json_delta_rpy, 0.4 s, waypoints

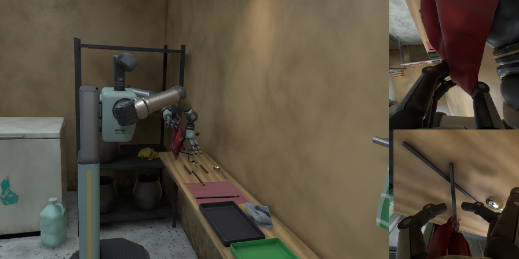R 502 130 46, -13 -8 -99, 54 -84 -1, 25, tips 0 -22 129, 23 102 130, 0 20 131, -23 101 131. L 427 93 230, 34 -83 -45, 94 26 23, 0, tips 0 4 144, 23 3 145, 0 -11 150, -23 1 145. Base. Camera -91 -1903 691, 29 93 -23, 96 -29 6

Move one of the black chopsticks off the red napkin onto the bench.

{"right": {"position": {"x": -2.1, "y": -1.2, "z": -17.9}, "rotation": {"roll": 0.1, "pitch": -0.3, "yaw": -0.1}, "grip": 0.16, "thumb": {"thumb_x": 0.0, "thumb_y": 1.9, "thumb_z": 0.0}, "index": {"index_x": 0.0, "index_y": 0.5, "index_z": 0.3}, "middle": {"middle_x": 0.0, "middle_y": -3.4, "middle_z": -1.2}, "ring": {"ring_x": 0.0, "ring_y": 2.0, "ring_z": -2.0}}, "left": {"position": {"x": 0.4, "y": -0.1, "z": 0.0}, "thumb": {"thumb_x": 0.0, "thumb_y": -8.0, "thumb_z": -4.3}, "index": {"index_x": 0.0, "index_y": -0.5, "index_z": -0.1}, "middle": {"middle_x": 0.0, "middle_y": 13.7, "middle_z": -5.3}, "ring": {"ring_x": 0.0, "ring_y": -0.3, "ring_z": 0.0}}}
